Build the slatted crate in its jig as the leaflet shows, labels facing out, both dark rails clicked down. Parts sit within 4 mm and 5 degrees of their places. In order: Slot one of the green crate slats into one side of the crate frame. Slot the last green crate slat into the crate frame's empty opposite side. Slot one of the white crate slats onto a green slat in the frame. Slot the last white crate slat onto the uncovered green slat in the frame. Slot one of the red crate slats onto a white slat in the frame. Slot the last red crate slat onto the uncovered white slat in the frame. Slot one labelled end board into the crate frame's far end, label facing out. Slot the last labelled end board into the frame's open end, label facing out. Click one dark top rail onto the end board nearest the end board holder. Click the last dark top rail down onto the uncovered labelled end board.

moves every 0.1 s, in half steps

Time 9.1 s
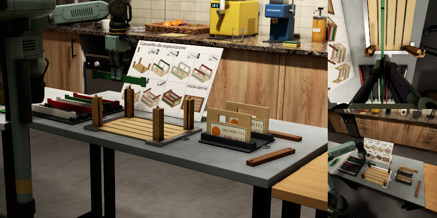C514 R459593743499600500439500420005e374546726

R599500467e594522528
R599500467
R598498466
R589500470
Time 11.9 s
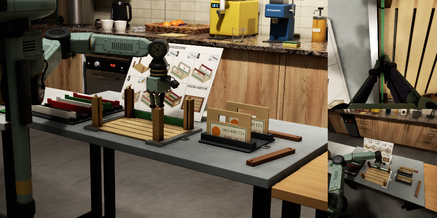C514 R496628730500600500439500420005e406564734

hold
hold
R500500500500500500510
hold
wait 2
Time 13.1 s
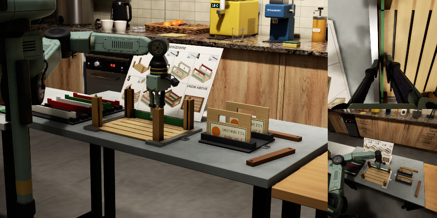C514 R496625730500600500439500420020e406563734

R500422500
R498404501
R489398509
R477402519
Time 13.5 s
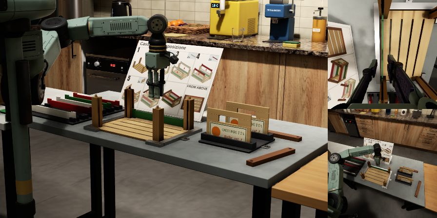C514 R495604732500600500439500420026e405554731

R453428540
R432456556
R418478568
R415494570
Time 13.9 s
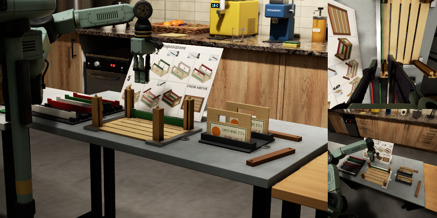C514 R480595744500600500439500420026e394550730

R412500573
R417502569
R414502571
R414500571
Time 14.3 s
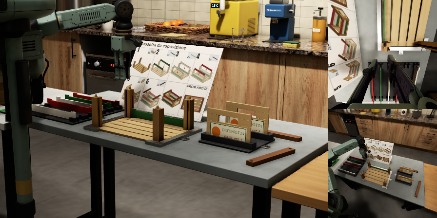C514 R461595760500600500439500420026e379553730

R414500571
R415500570
R417500569
R417502569
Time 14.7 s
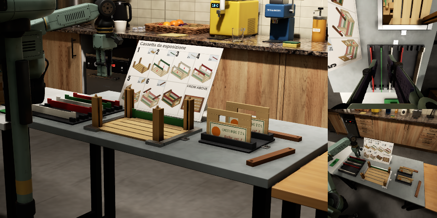C514 R442595775500600500439500421026e369555728

R417508569
R420520566
R431548558
R450576543
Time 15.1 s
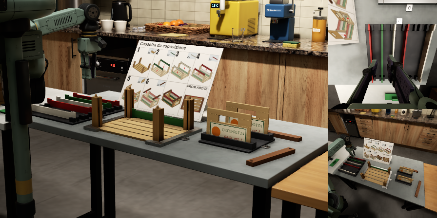C514 R426603789500600499439500420026e363559727

R472588525
R489584509
R498562501
R500540500
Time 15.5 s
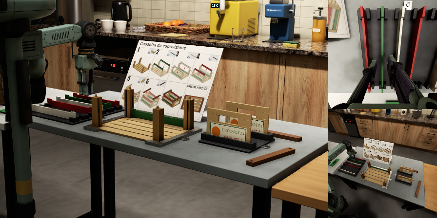C514 R423619791500600500439500421026e359568728

R500520500
hold
R500498500
hold
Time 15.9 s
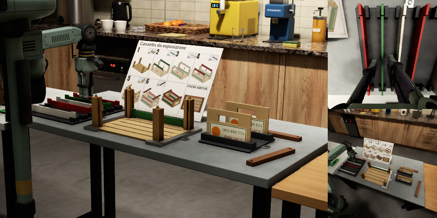C514 R423620791500600500439500420026e359569728

hold
hold
R500518500
R500536500
R500538500
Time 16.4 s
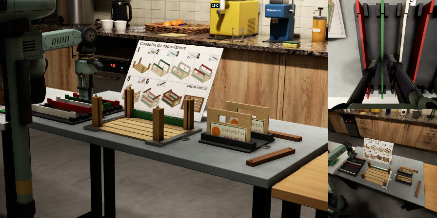C514 R423624791500600500439500420026e359571728

R500530497
R500516500
R500506500
hold
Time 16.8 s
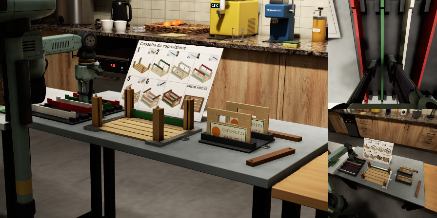C514 R423628791500600500439500420026e358573728

R500500500500500500474
hold
hold
hold
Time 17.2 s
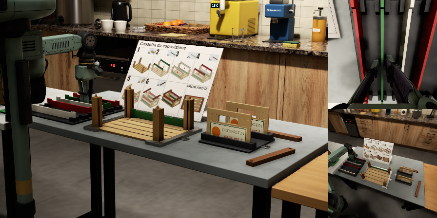C514 R423628791500600500439500420013e358573728

hold
hold
hold
hold
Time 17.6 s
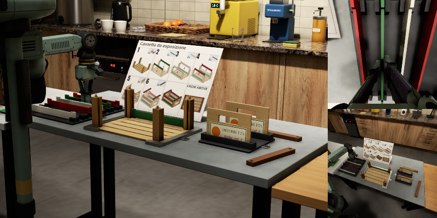C514 R423628791500600500439500420005e358573728

hold
hold
R500476500
R500450500
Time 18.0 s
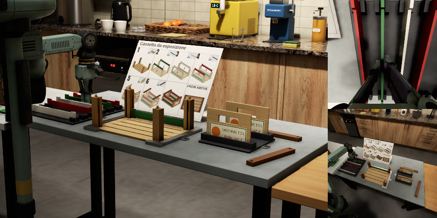C514 R423628791500600500439500420005e358572728

R500424497
R504408492
R509400480
R517404463
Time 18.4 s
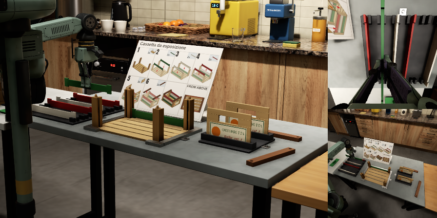C514 R424607789500600500439500420005e360563727

R528422442
R536442423
R541466411
R545484405
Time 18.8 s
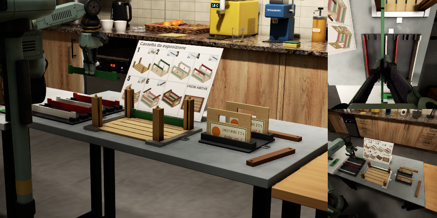C514 R431594773500600501439501420005e359555723

R548496403
R548502403
R547502401
R548502400
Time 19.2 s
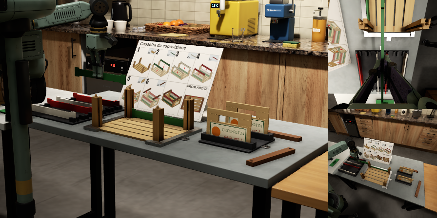C514 R441593752500600501439500420005e358551722

R550502399
R550502399
R548502400
R548500400e539500517
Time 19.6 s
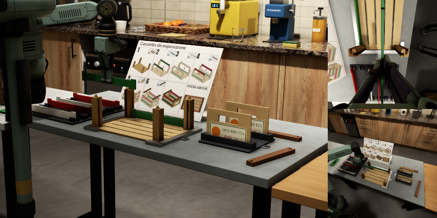C514 R452593730500600501439500420005e363547722

R550500399e547504521
R548502403e551494516
R547502401e563504521
R543502407e566504519
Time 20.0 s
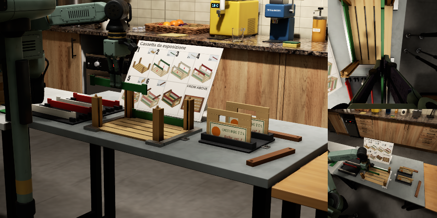C514 R462593708500600501439500420005e375547726

R539504420e559494509
R529508441e549502510
R517516466e532522515
R507520487e518530516
